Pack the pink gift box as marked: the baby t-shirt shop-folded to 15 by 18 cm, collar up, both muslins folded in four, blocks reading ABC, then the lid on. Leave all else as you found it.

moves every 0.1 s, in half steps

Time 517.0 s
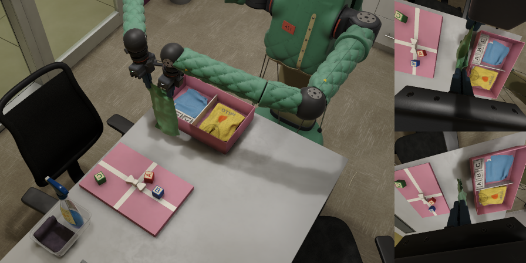C552 R452814555516598489556500583002e439776687 L473812541491599505555500584002e599777503

R495494514509502512500 L494506510
R496494510506502508500 L496504508500502502500
R496494506504502506500 L498502506
R500494504502500504500 L500498504
R502494504
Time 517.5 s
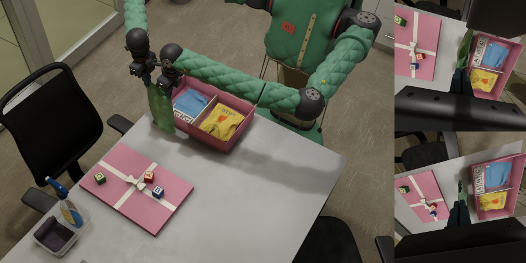C552 R451813557510599493556500583002e439774687 L471813543490599506556501583002e597779504

L504496502
hold
hold
L504498500
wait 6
R504496502 L504496502
R506496506 L506496506
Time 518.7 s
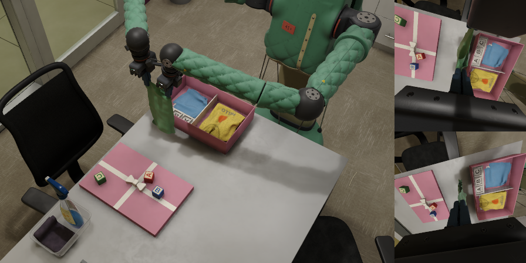C552 R451813558510599493556500583002e439774687 L472813543490599506556501583002e597779504

R508496510 L509494512
R509496516 L511494516502502500500
R513496519 L515492521
R515496523 L517494523
R517496527 L519494527
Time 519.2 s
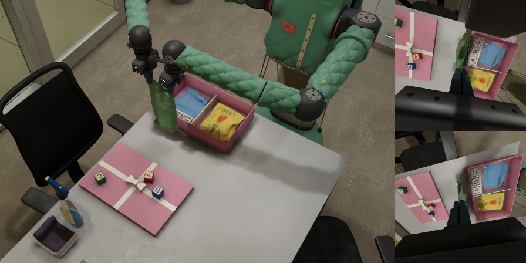C552 R453813562510599493556500583002e439775691 L474812547490599507556500583002e598779504

R517496531 L519494531
R519496531 L519492531e494502504
R519496531 L519494531e494500504
R519496531 L521496529
R519496529 L521496529
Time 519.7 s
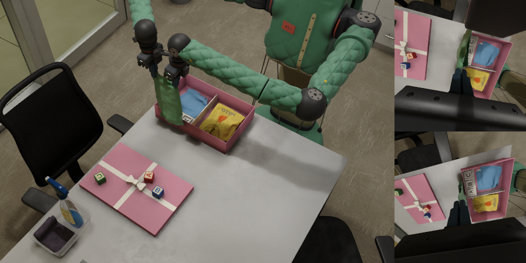C552 R457813570510599493556501583002e440776699 L479812556490599507556500583002e599778503

R519498529 L521496529
R519500531500502500500 L521498531
R522500533498502502500 L521500531498500500500
R519498531 L521500529496500502500
R519500529498500502500 L521500529
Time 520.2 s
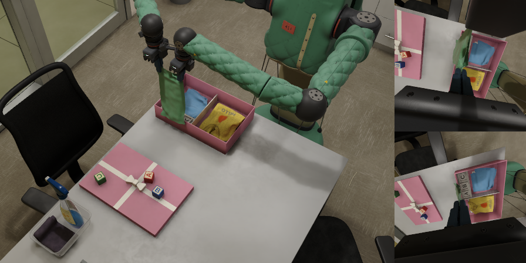C552 R462814578509599492557502582002e441777707 L483812564489599505556502583002e600778503

R521502529496500502500 L521500529496500502500
R521504529496500502500 L521502529496500502500e494496504
R521504529496500504500 L521504529496500502500
R519508527 L521508527
R519514523498500502500 L519512525498500502500
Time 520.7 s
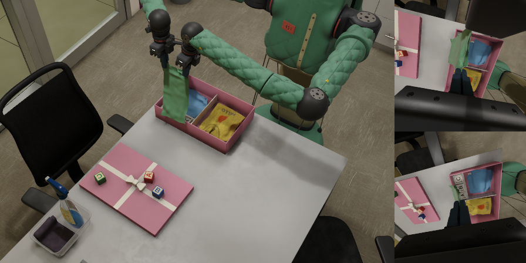C552 R467816586506599488557506582002e442779715 L488814572487599502556506583002e600777502

R517518521 L519516521498500502500
R517520523498500502500 L519520521498500502500
R517520521 L517522521498500500500
R517522521498500500500 L517522521498500500500
R515520521498500500500 L517522519
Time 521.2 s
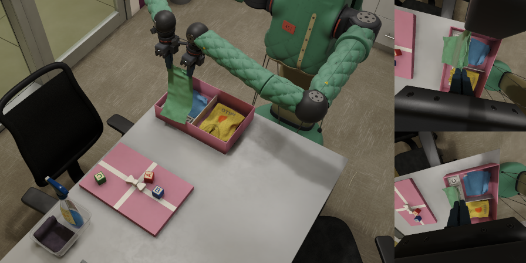C552 R471823592505599487557508582002e444782722 L492820578485599501556508583002e601780502

R517520521 L517522519
R517522521 L517522521
R517522519 L517520521
R515522519 L517522521
R515520519 L515522519
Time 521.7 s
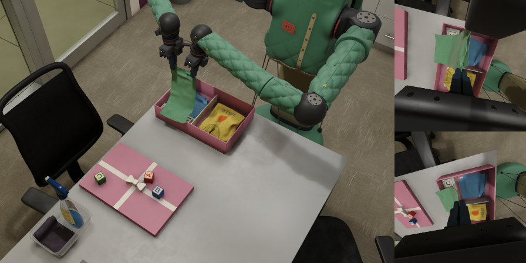C552 R475829597505599486557509582002e446785727 L496827583485599501556508583002e600784502

R517522521 L517522519
R517522519 L517522519
R517522519 L517522519
R515522521 L517522519
R515522521 L517522521e492514504
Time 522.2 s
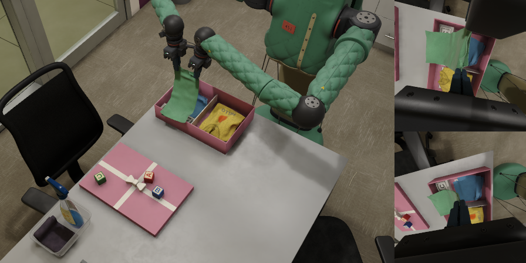C552 R478836603505599486557509582002e448787733 L500834588485599500556508583002e600788502

R517520521502500500500 L517522521502500498500e492512504
R515518519504500498500 L515520519e492516504
R513516515e504500504 L515518515502502498500
R511512514 L513512513
R511508512502500500500 L511508512502500500500
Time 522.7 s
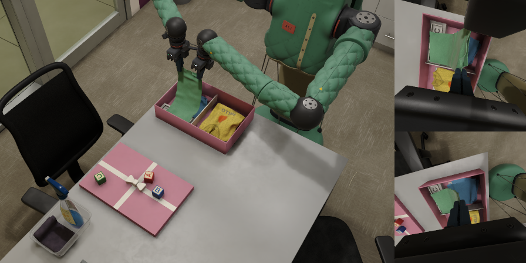C552 R482842607506599488557506582002e449787736 L503840593487599502557506582002e599790503

R508508510 L508508510
R506502504 L506502504
L504498502500500498500
hold
hold
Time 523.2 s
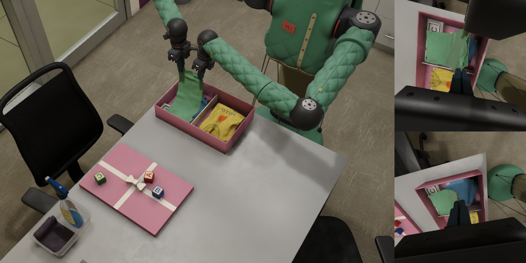C552 R483844608507599489557506582002e449788737 L504841594487599503556505583002e599792503

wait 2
R502496502 L504498502
R504498504 L504498504
R504498508 L506500506
R507498512 L508500510
R509498514 L509500512
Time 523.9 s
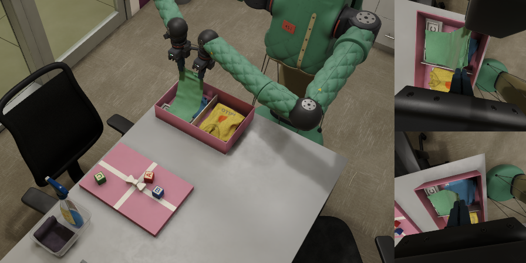C552 R483844610507599489557506582002e450788738 L504842596487599503556505583002e598792503

R509498516 L509502514
R509498518 L511504516
R509498518 L511502518
R509498516 L509502516
R507498516500498498500 L509502516
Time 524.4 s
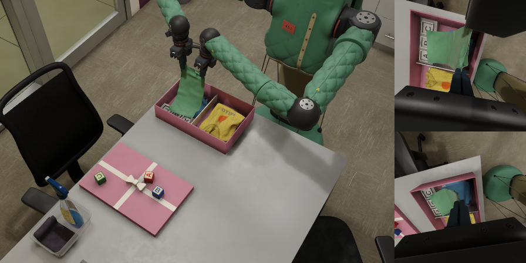C552 R485844614507599489557506582002e452788742 L506843600487599503556505582002e597793504

R507498514 L509502514
R507498512 L508500510
R506498508 L506500506
R504496504
L504498502
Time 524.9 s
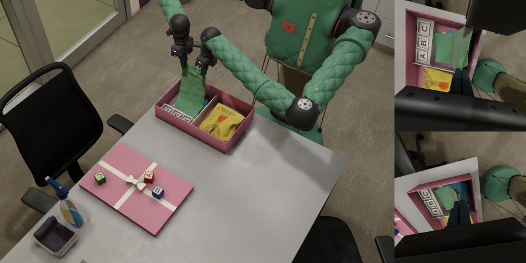C552 R486844617508599489556505583002e453789745 L507844602487599503556505583002e596793505

R502496502
hold
hold
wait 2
R502494500
R504492500 L506498498
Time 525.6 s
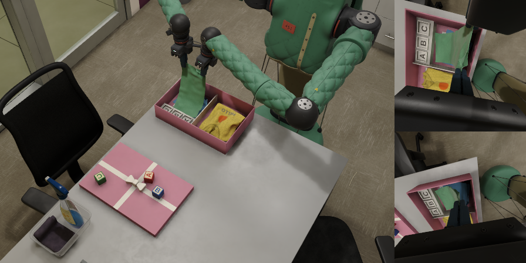C552 R486844617508599489556505583002e453789745 L507844602487599503556505583002e596793505

R508486498502500502500 L510498496
R512484495 L512498495502500500500
R514490491504502500500 L514500493
R512498491504502498500 L516506491502500498500
R508510494504500498500 L512514493502500498500
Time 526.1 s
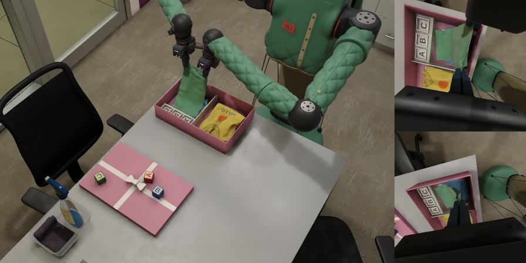C552 R488843615508599491557503582002e451788741 L510845601488599504556503583002e599795503

R506522498 L508522496502500498500
R504528500502500500500 L506524498502500498500
R504528498502500498500 L504526496502500498500
R504526496504500498500 L504526494502500496500
R502526494 L504524492504500496500
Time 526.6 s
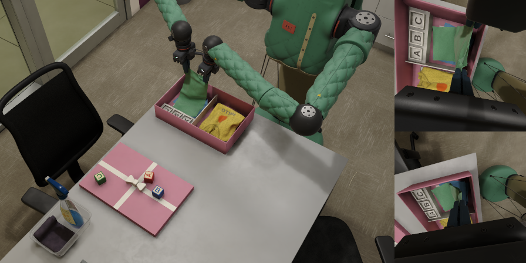C552 R489850614510599494556500583002e450789738 L510852599490599507556500583002e600800502

R498526490504498498500 L502522490504500498500
R495524488 L498522490504498498500
R493524486504498498500 L495522488
R493524486 L495522486502498498500
R493522486504498498500e489500471 L495520486504498496500
